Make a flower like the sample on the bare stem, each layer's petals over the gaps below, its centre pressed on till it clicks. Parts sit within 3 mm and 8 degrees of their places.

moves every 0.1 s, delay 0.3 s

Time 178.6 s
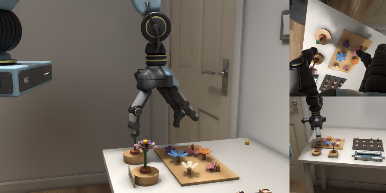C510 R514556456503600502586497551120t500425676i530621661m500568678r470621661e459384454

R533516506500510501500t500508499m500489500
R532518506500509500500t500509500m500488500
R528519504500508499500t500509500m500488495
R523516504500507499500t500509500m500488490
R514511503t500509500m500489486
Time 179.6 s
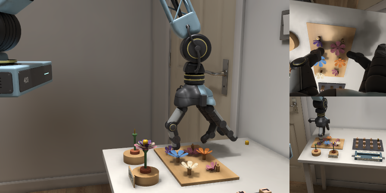C510 R538568460501600501596499528066t500448676i530621661m500537665r470621661e478400461

Rt500509494m500497499
Rt500498502m500501500
Rt500498500m500501500
Rt500501496m500500499
Rt500505497i500502498m500492497r500502498
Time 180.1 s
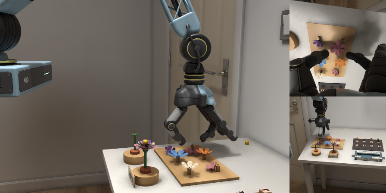C510 R538568460501600501596499529048t500462664i530621661m500534661r470621661e478400461

Rt500500498i500504496m500501500r500504496
Rt500500499m500500501
Ri500503497m500504502r500503497
Rt500500498i500503497m500502501
Ri500503497
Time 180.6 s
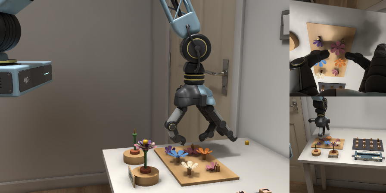C510 R538568460501600501596499529046t500463661i530620661m500533660r470620661e478400461

R500506500i500503497r500506494
R500515501i500503497
R500522501i500503497
R501521500
R500514500i500505496
R500506500500499499500i500506495
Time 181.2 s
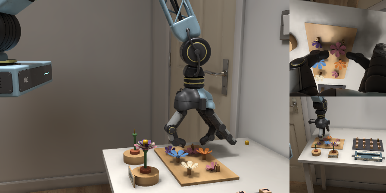C510 R538573460501600501596499529048t500463659i530616664m500534661r470619662e481403461

hold
Ri500505496
Ri500505496
Rt500501499i500506495m500499499
Rt500505499m500495499
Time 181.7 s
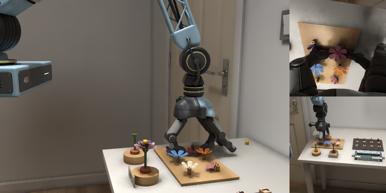C510 R538577460502600501596498529048t500463659i530619662m500534661r470619662e483405461

Rt500508499m500492499
Rt500510500m500489500
Rt500498500m500499499r500505495
Ri500498502r500503497
Ri500496503r500502498
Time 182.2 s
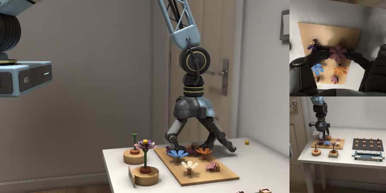C510 R538577460502600501596498529039t500468658i530625657m500530661r470619662e483405461

Rt500502499m500496499r500502498
Rt500503499i500497503r500503498
Ri500495504m500496500
Rr500503497
Ri500497502
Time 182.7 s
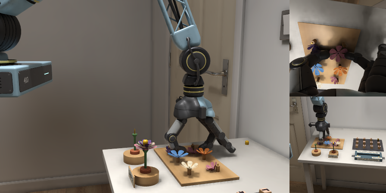C510 R538577460502600501596498529038t500466658i530621660m500528659r470616664e483405461

R500498500i500498501r500499500
R500496500r500497502
R500491500
R500486500
R495480499500497500500
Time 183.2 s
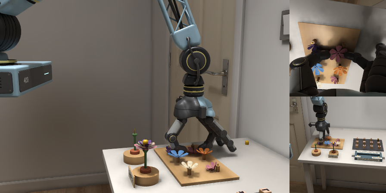C510 R538576460502600501596498529037t500467658i530615664m500528660r470618662e483405461

R487476497501492499500
R478473495502487498500
R472473494502483498500
R469474494502480498500
R468474494502480498500
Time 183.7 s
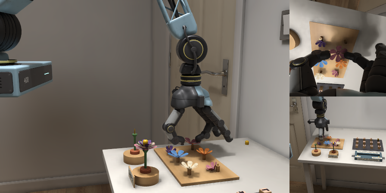C510 R534566459503600502592496539037t500467658i530615664m500528660r470616664e475396458

R468475493503480498500
R468479493503480498500
R469485493503480498500
R469492494503480498500
R469496494503480498500
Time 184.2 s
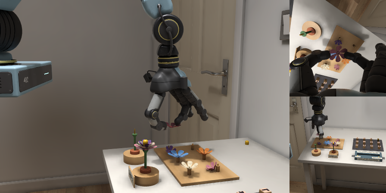C510 R518554456507600507573490568037t500467658i530615664m500528660r470616664e457384445

R468499494503480498500
R469500493502481498500
R470500494502482498500
R476500495502485498500
R483500496502489499500
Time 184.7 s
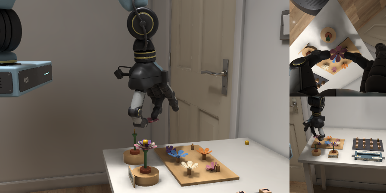C510 R502551453507599513544485589037t500467658i530615664m500528660r470616664e445380432

R490501498501493500500
hold
R499500500
hold
hold
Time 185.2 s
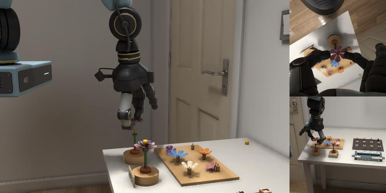C510 R494552452507598516527482595037t500467658i530615664m500528660r470616664e440380426

R500505500502501499500
R500510499503501499500
R499511499
R500509500
R500507501
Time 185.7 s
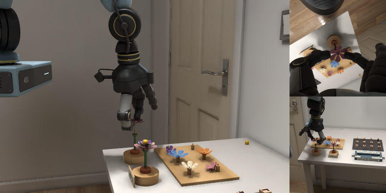C510 R494554451507598519528480594037t500467658i530615664m500528660r470616664e441381423

R500508500
R500508500
R500508500
R500505500
hold
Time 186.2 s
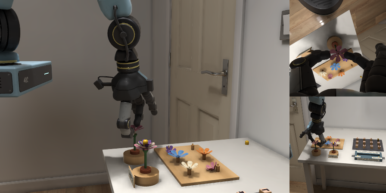C510 R494558452507598519528480594037t500467658i530615664m500528660r470616664e445384421

R500500500
hold
hold
Rt500499503i500501500m500500502
Rt500489511i500503498m500513512r500502499
Rt500464521i500506496m500537520r500506496
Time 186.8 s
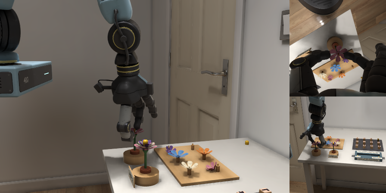C510 R494559451508598519528480594037t500467658i530615664m500528660r470616664e446385421

Rt500449517i500507494m500549516r500507494
Rt500457508i500507494m500543506r500506495
hold
Rt500489498i500502498m500514498
Rt500494498m500508498
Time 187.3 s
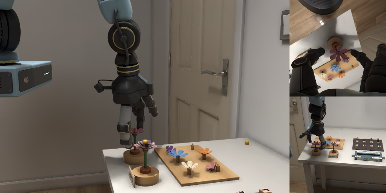C510 R494559452508598519528480594118t500428679i530622660m500570681r470622660e446385421

Rt500495499
R501494500t500500498m500497499
R502484498t500504499m500492500
R508476493499499500500t500508499m500489500
R517476486498499500500t500509499m500490500
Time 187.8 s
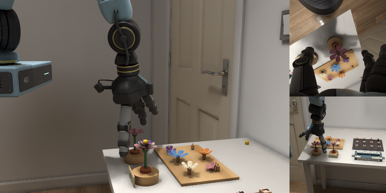C510 R494559452507598519528480594152t500409677i530625657m500590678r470625657e446385421

R525480482497499501500t500510500m500490500
R527482480497498502500t500508500m500490500
R526483480497498502500t500507500m500489500
R527483479497498501500t500506500m500489500
R528487478496499501500t500507500m500489500
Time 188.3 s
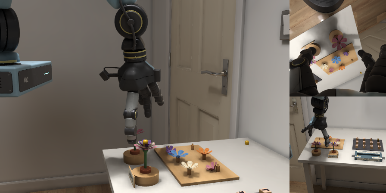C510 R501549446506598516527483595129t500422676i530625657m500574678r470625657e439381422

R529490477496499501500t500507500m500489500
R529497478496498501500t500508499m500489500
R529505478496498501500t500509499m500489500
R526515480496499501500t500509500m500488500
R522524484497499501500t500509500m500488500
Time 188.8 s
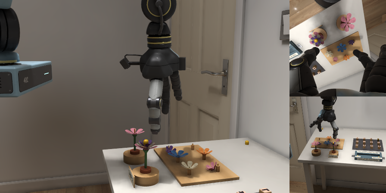C510 R515541435504599511524489596103t500431677i530625657m500557678r470625657e442382422

R517530487498499501500t500509500m500489500
R514533488498499500500t500510500m500495500
R512531491498499500500t500509500m500496500
R508525493t500510500
R505516496498500500500t500510500
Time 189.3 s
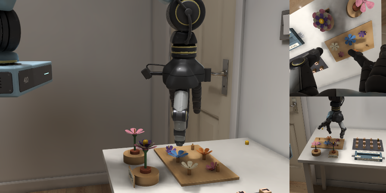C510 R526552426501600506522494597074t500443676i530625657m500541678r470625657e456393418

R502507498t500501500m500498500
Rt500504499i500497502m500491498r500498501
Rt500502500i500500501m500500499r500499500
Rt500505500m500502500r500501499
R500502501t500505500i500502499
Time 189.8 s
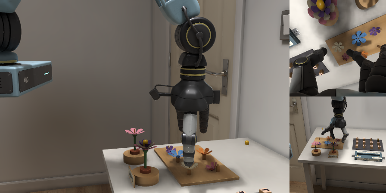C510 R530561423500600504522496598061t500454676i530625657m500538678r470625657e462398417

R499510501t500505499i500499501m500493499r500499501
R499518501t500501500i500500501m500501500r500499500
R499522501t500501500
R500519502i500501499
R500511501r500501500
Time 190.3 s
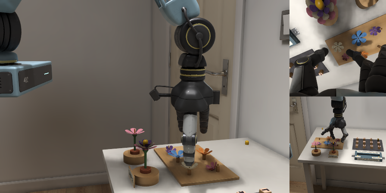C510 R530563423500600504521496598051t500459676i530624657m500534677r470624658e464400417

Rr500500501
Rr500500501
Ri500503497
hold
Rt500503500i500502498m500497500
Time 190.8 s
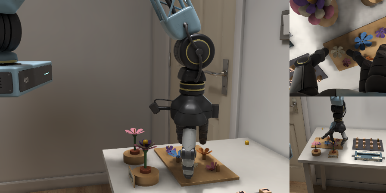C510 R530570424500600504521496598055t500460676i530623659m500538678r470625657e467403417

Rt500505500m500496500r500501499
Rm500496500
Rt500505500m500496500
Rt500501500m500499500
Rt500502500i500501499m500497500r500499500
Rt500502500i500499500m500497500r500498502
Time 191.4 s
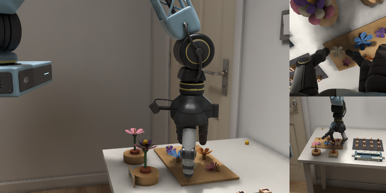C510 R530570424501600504521496598046t500464676i530622660m500534678r470623658e467403417

Ri500499501r500498502
Rt500502500m500497500
Ri500501499r500499500
Rt500503499m500497499
Rm500497499
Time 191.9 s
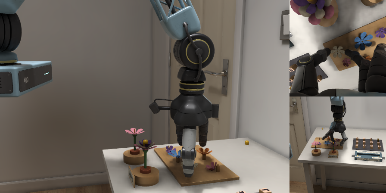C510 R530570424501600504521496598043t500466676i530619662m500532678r470620661e467403417

Ri500498501r500496503
hold
R500497500t500502500i500496503m500497499
R500495500
R499491500
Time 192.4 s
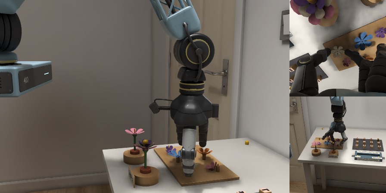C510 R530570424501600504521496598042t500467675i530617663m500532678r470616664e467403417

R498489501
R495482504
R489476509500501500500
R479472516
R471472523501502500500
